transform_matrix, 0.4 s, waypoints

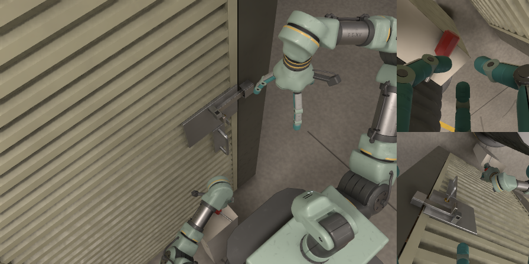R 322 -208 1378, 0 0 -100, 0 100 0, 142, tips 0 -82 147, 71 41 147, -71 41 147. L 388 8 765, 14 -3 -99, 96 -24 15, 30, tips 0 23 146, 20 -11 147, -20 -11 147. Camera 29 224 2176, 41 -22 -89, -62 -78 -10
right matrix: -1.000 0.000 -0.002 0.322 0.000 1.000 0.001 -0.208 0.002 0.001 -1.000 1.378; gripper: 0.142; thumb: 0.000 -0.082 0.147; index: 0.071 0.041 0.147; middle: -0.071 0.041 0.147
left matrix: 0.246 0.959 0.143 0.388 0.969 -0.244 -0.033 0.008 0.004 0.147 -0.989 0.765; gripper: 0.030; thumb: 0.000 0.023 0.146; index: 0.020 -0.011 0.147; middle: -0.020 -0.011 0.147

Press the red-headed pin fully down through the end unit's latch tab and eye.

left matrix: 0.249 0.962 0.109 0.384 0.968 -0.250 -0.009 0.010 0.018 0.108 -0.994 0.763; index: 0.020 -0.011 0.146; middle: -0.019 -0.011 0.147
